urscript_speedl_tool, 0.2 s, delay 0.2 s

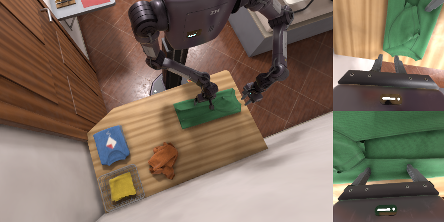R 260 1142 380, 0 100 0, -96 0 -28, 105. L 502 1048 352, -7 98 -21, -34 17 93, 33. Base. Camera 1159, 1 96 26, 100 -1 0

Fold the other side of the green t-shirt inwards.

speedl(in_tool([0.014, 0.027, 0.001, 0.00, 0.00, -0.33]), a=5) # right
rq_move(12) # right
speedl(in_tool([0.000, 0.000, 0.000, 0.00, 0.00, 0.00]), a=5) # left
rq_move(178) # left
set_base([0.000, 0.000, 0.00])
